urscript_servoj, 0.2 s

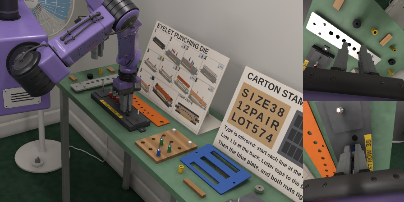R joints 125 -3 37 99 -34 -48 -25, 445 -14 43, 0 0 -100, -98 -18 0, 11. L joints 154 21 0 117 -19 -46 -27, 442 305 122, 0 0 -100, 81 59 0, 26. Torso joints 708. Base. Camera -154 -1363 902, 40 77 -49, 90 -42 8
servoj([2.1814, -0.0446, 0.6485, 1.7341, -0.5888, -0.8354, -0.4296]) # right
rq_move(226) # right
servoj([2.6880, 0.3650, -0.0020, 2.0476, -0.3252, -0.7990, -0.4682]) # left
rq_move(185) # left
set_torso([0.708])
set_base([0.000, 0.000, 0.0000])

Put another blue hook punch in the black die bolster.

servoj([2.1788, -0.0452, 0.6472, 1.7325, -0.5898, -0.8339, -0.4306]) # right
rq_move(185) # right
servoj([2.6720, 0.3364, 0.0034, 2.0427, -0.2969, -0.7812, -0.4137]) # left
rq_move(77) # left
set_base([0.000, 0.000, -0.0005])
